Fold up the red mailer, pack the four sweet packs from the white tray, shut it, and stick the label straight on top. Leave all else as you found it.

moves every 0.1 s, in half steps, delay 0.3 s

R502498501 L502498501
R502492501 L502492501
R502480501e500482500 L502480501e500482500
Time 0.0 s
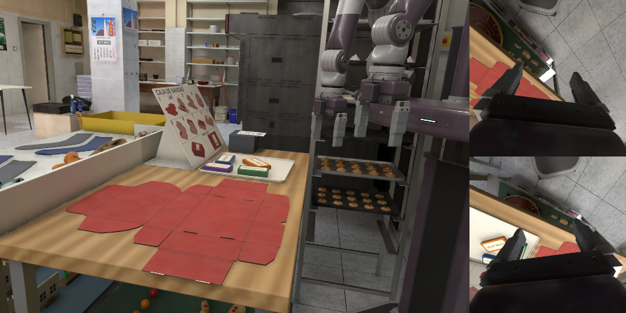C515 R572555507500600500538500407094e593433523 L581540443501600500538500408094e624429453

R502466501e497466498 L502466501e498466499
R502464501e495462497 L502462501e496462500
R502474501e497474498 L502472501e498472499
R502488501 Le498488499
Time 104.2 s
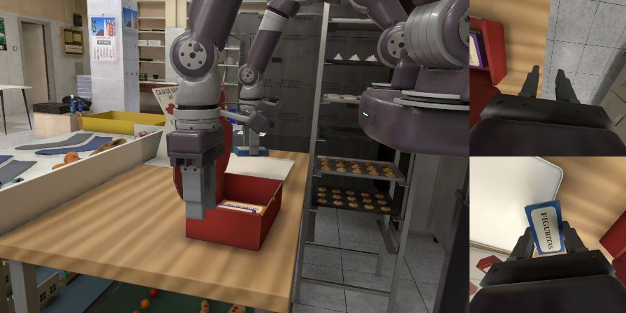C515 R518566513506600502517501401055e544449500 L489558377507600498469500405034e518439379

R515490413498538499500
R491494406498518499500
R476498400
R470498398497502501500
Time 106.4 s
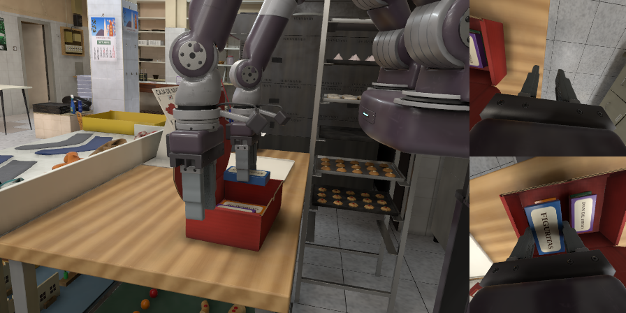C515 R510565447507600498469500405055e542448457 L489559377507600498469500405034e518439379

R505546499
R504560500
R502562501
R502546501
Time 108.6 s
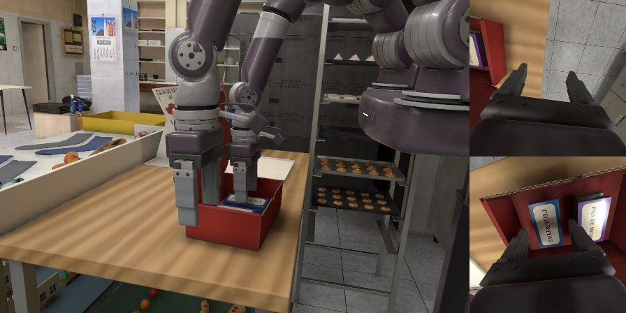C515 R511575447506600498469500405078e538456457 L489559377507600498469500405078e518439379

R533492604 L501486503507544504500
R529492587501484503500 L501480503509562505500
R520482556499456506500 L503480502509566505500
R514474534498438508500 L502480501510566506500
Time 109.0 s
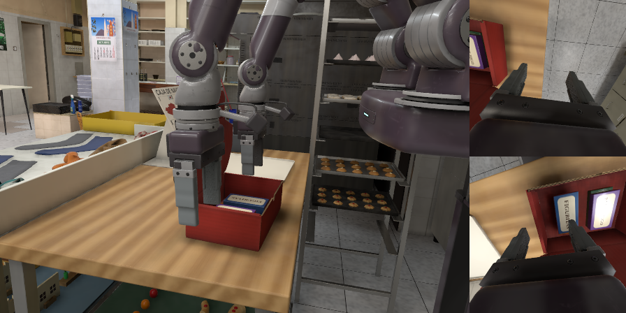C515 R515564462506600497469499405078e543445467 L489558377507600498464501407078e518439379

R512472526497432510500 L502480501510568506500
R511472525497432510500 L502480501510568506500
R510472527497432510500 L503480502509568505500
R511472528495432509500 L502480504509568505500
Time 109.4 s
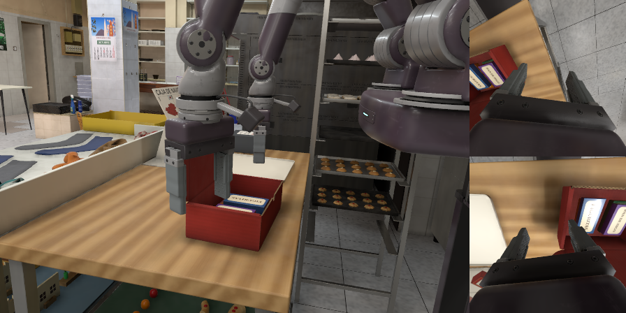C515 R520561475503600497497497400078e547440476 L489554377503600504424505435078e521436377

R511472528495432509500 L502480504510566506500
R511472525497432510500 L503480502510566506500
R512472523497432510500 L503480502510568506500
R512472526495434509500 L504484500508552502500
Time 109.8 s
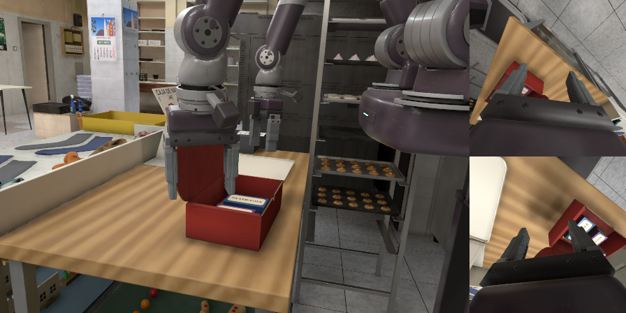C515 R522554481497600493547495412078e554435481 L489550378503599510402504482078e524433376

R512472526495434509500 L504492500504524500500
R509480520496448507500 L502498501
R507490509498474503500
hold
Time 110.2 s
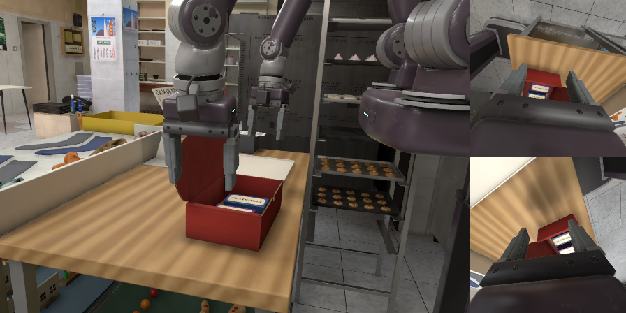C515 R524548486495599486585497447078e561432485 L489546378505599516404500529078e525432374

hold
hold
R457500509497500501462 L480498525500500500462
R413502520496500502500 L456500551503500499500
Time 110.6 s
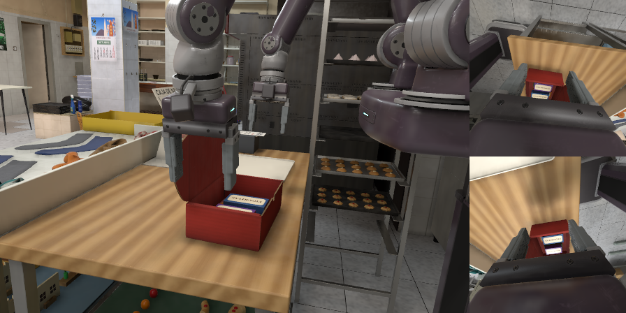C515 R525546489495598483595500469078e564431487 L489546378506598517405500531078e525432374

R399502521502502501500 L444502559505500499500
R408500510507502500500 L443500557
R440498483505500499500 L446498547498500503500
R472496458 L455496541492500505500
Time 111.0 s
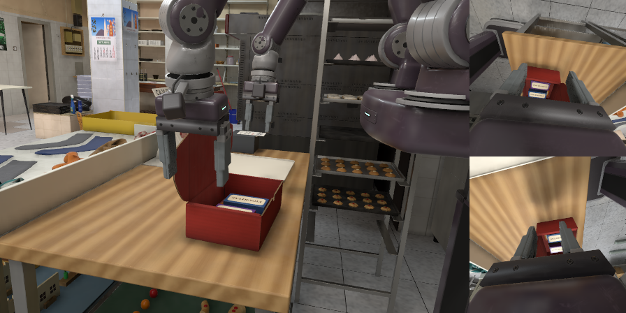C515 R516546490494598482595500469040e558434489 L485546383506598518405500531078e522434377

R486496445 L481496544
R487498448 L507496551
R491498469 L517498554
L516498551
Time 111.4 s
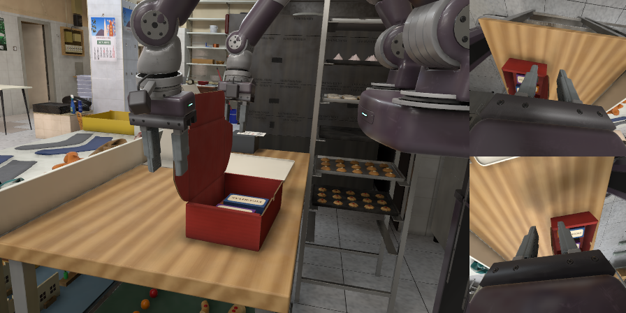C515 R501546488496599485595499469040e550439486 L473547395506599516405501531040e517439384

R502500501 L511498532
hold
hold
L501498498
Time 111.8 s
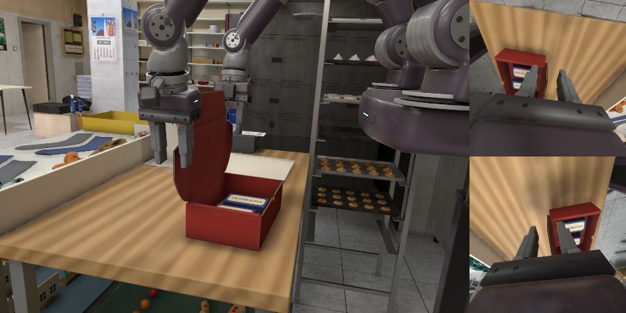C515 R499546480496599485595500469040e549439482 L475547406505599515405500531040e518438390

hold
hold
hold
L503496502
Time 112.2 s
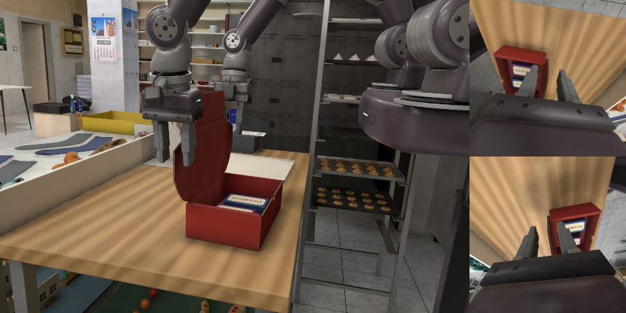C515 R499546480495599485595500469040e549439482 L475546407505599515405500531040e519438391

hold
L502498501
hold
hold
R503498499502502501460 L503498499499500502460
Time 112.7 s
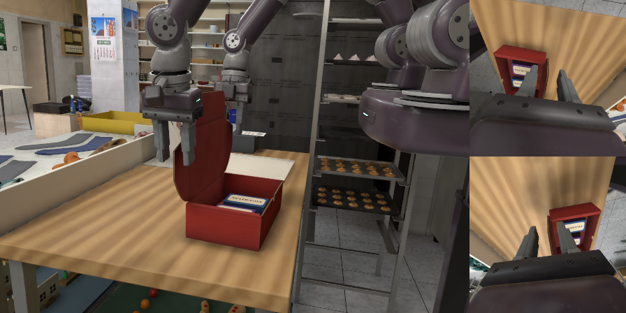C515 R499546481495599485595500469040e549439482 L475546407505599515405500531040e519438391

R505498499
L502498501
hold
R503498499
R504498498500502500500 L503498499500498500500
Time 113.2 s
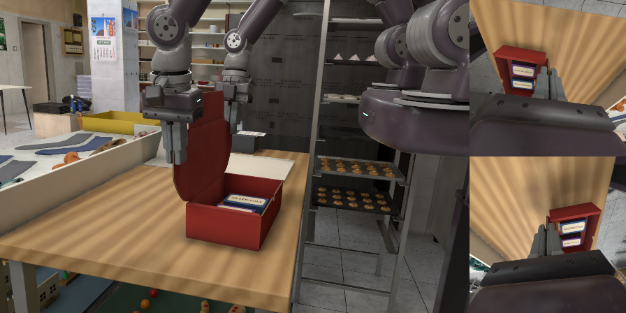C515 R499546480495599486595500468006e549439482 L475546407505599515405500531006e519438391

R509498496500516500500 L510498499500484500500
R516498493499534502500 L518498497500466500500
R522498487499552502500 L527498498501448498500
R525498482498564499500 L532498501501436498500
R526498476498572499500 L534498506500426500500
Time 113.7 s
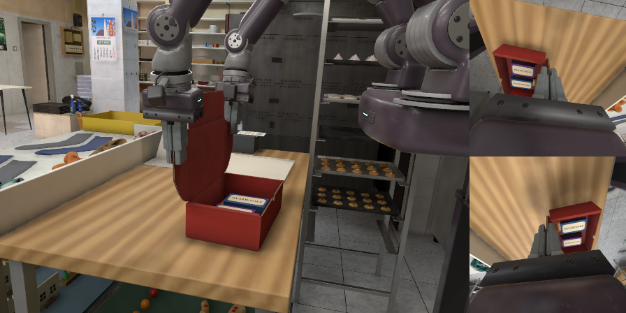C515 R500546480494599486593500463006e550438482 L476546407504599515404500526006e519437391

R523498469500578500500 L537498513500420500500
R518498466499582502500 L538498518501420498500
R513498463499582502500 L533498522503420499500
R507498465498580499500 L530498525503420499500
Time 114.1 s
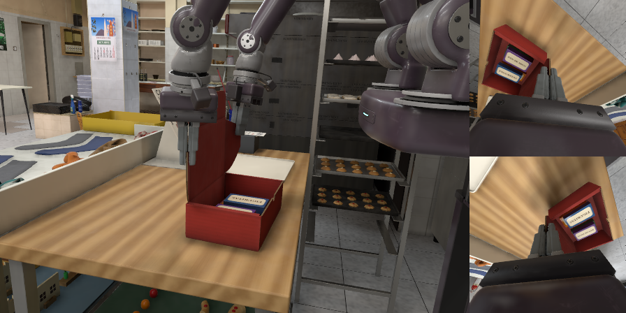C515 R505546477488599490566500425006e554434479 L481546407496599515402499480006e524433391

R503498464497576501500 L526498527501422498500
R497498466499572502500 L519498530501428498500
R495498469499568502500 L515498530502434501500
R494500475499554502500 L512500526502446501500
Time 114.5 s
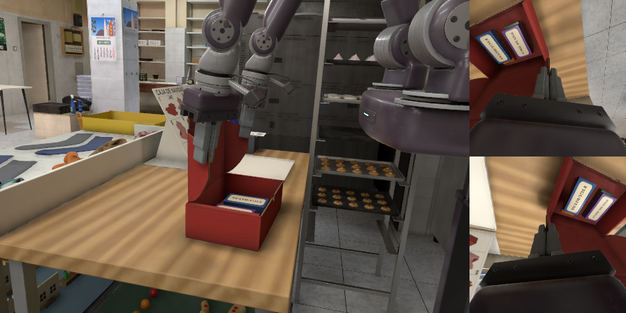C515 R508546470485599499510500400006e556432472 L488546410488599511432500426006e529429395

R494500483499540502500 L508500521500460500500
R498498492500522500500 L506498513500480500500
hold
L503498502500500500500
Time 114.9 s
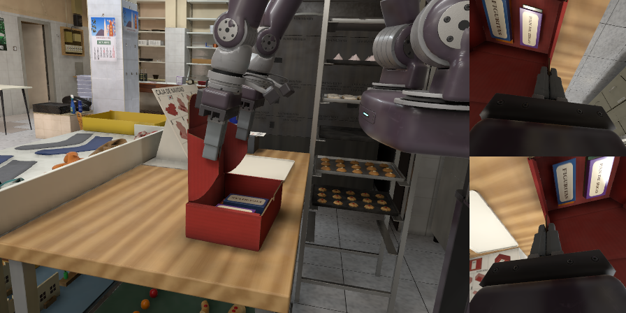C515 R507546464486599506461500408006e555433467 L491546416484599504476500403006e531428401

hold
hold
R501498498500498500540 L503500502500500500540
R503498499500498500540 L503498502500500500540
R503500499500500500540 L503498499500502500535
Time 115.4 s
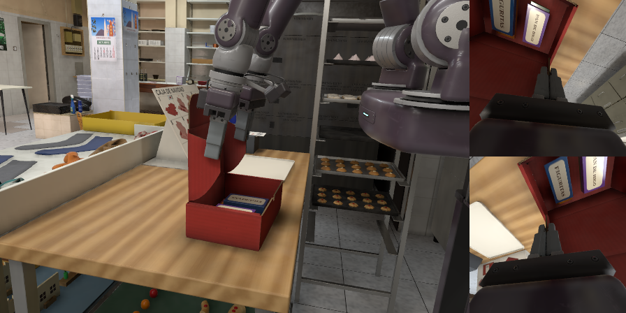C515 R507546463487599508452500412006e555434466 L491546417484599502486500401006e531428403

R503500499500500500511 L503500499
R503498499500496500500 L503498499500502500500
R504490505500484500500 L501492494500514500500
R506480513500470500500 L498480487500530500500
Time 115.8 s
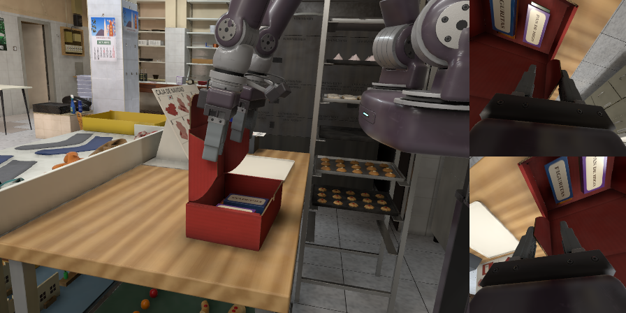C515 R507546463487599508452500412048e555434465 L491546417484599502485500401050e531428403

R509456520500454500500 L495456481500546500500
R506438525500442500500 L493438477500558500500
R500448528500436500500 L487448478500564500500
R493470528499436502500 L477470484502566501500
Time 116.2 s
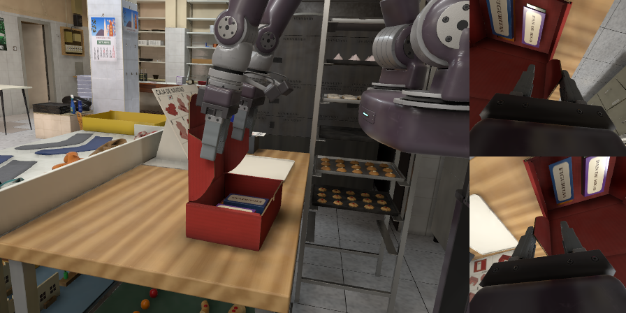C515 R507544464486599506463500407050e556432467 L491544416485599504474500404050e532427401

R484488530499436502500 L468488488502566501500
R482496531499434502500 L468498488502566501500
R483500529499434502500 L469500489502564501500
R485500529498436503500 L470500487502564504500
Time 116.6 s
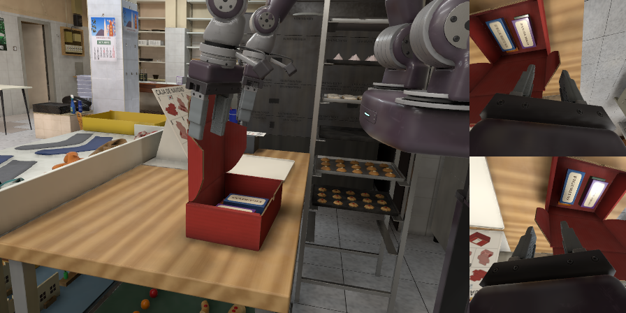C515 R507534470483599498509499400050e562425473 L487534412488599512433501426050e535422394

R485500529500436504500 L471500485502564504500
R485500529500434504500 L472500488503564502500
R484500530498434503500 L470500487503564502500
R485504529498438503500 L472504488503562502500
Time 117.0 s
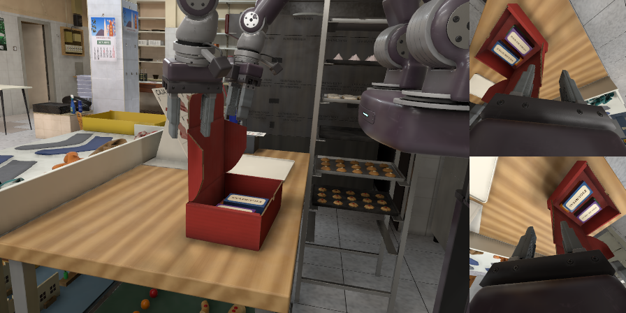C515 R502534476485598488556498417050e559428479 L480534409495598519406502467050e529426390

R488522521498450503500 L477520491503550502500
R488540512495466504500 L485540498506534501500
R491562504493484503500 L492562505507518500500
R494574494492496505500 L498574511508504498500
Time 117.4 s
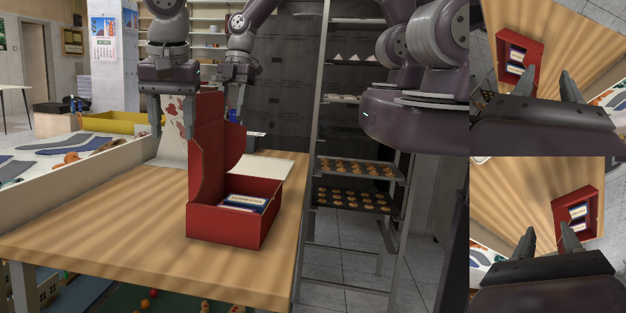C515 R499535482490597480589499454050e554432484 L473535406504598522401501516050e522432388

R505556480490500506500 L515556514511498497500
R517528471484500507500 L531528514515498498500
R521508466481502508500 L537508515519498495500
R518500466479502508500 L534500521522498494500
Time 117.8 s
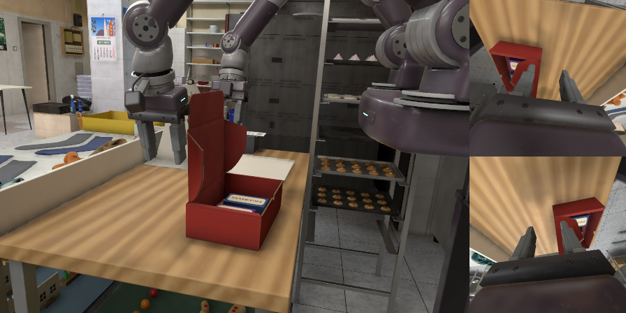C515 R496547483492596474595499469050e547442488 L470547407510596526405501532050e514443388

R510498464477500507500 L529500526523500493500
R500498461474500508500 L523500532526500492500
R493500456473500507500 L519498539527500490500
R490498459474500508500 L516498540526500492500
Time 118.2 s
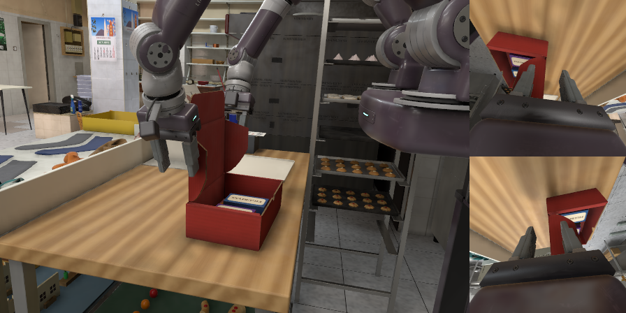C515 R499551476487591461595500468050e548444488 L477551411513591539405500531050e513445385

R494498475483500506500 L510498527516500496500
L506498510
R503498499 L503498502
hold
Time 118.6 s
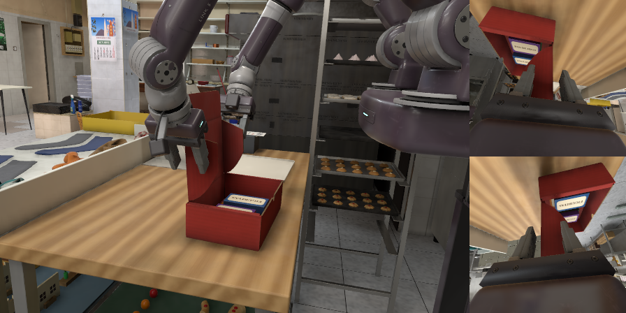C515 R497551468482582445595500468050e547448489 L481552419519581555405500532050e511449384

hold
R498498499500500500460 L499498502500500500460
R496498500500500500460 L496500502500500500460
R495500501500500500460 L495500504500498500468
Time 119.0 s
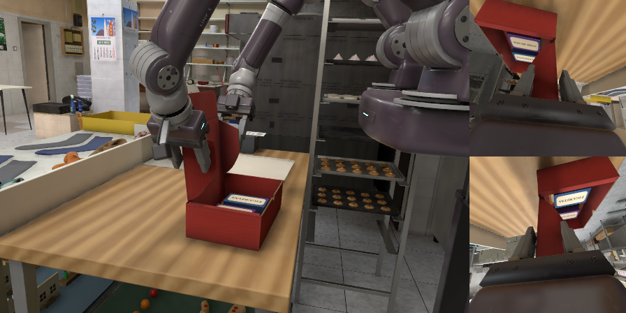C515 R497551467481580443595500469050e547449490 L481551420519580557405500532050e511449384

R496500502 L498500503
R499498502 L499500502
R500498500500502500461 L501500503
hold
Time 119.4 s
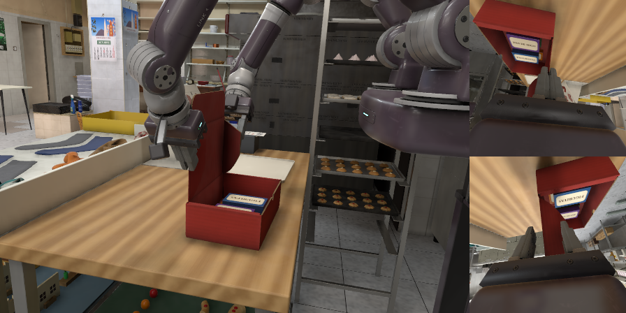C515 R496551467482580443595500469050e546450490 L480551420519580557405500532004e511450384

hold
hold
hold
hold
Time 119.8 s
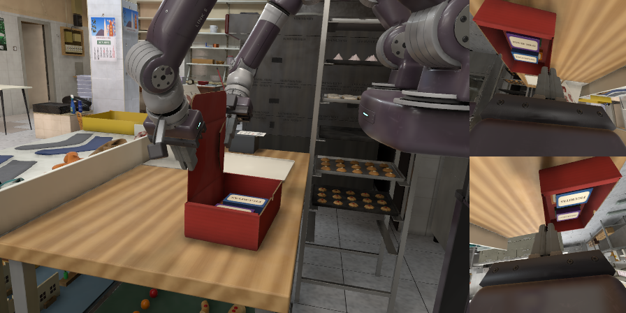C515 R495551467481580443595500469004e546450490 L480551420520580557405500532004e511450385

R505498499500502500540
R509498501500502500540
R515498506500502500540
R522498518500500500521
R527492544507500497500
R522480564516500496500
